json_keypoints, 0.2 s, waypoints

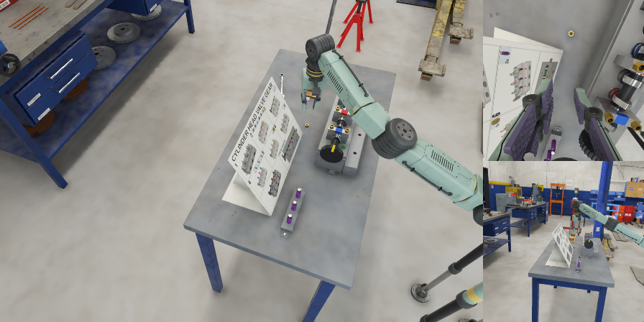R 879 10 210, 0 0 -100, -79 -62 0, 28. Base. Camera 430 861 1107, 42 -44 -80, -75 -66 -3
{"arm": {"points": [879.0, 10.1, 330.1, 897.4, 25.2, 210.0, 859.8, -4.2, 210.1]}, "base": [0.0, 0.0, 0.000]}

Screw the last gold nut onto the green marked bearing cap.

{"arm": {"points": [887.2, -7.8, 322.0, 897.9, 13.5, 202.0, 877.3, -29.6, 202.1]}}
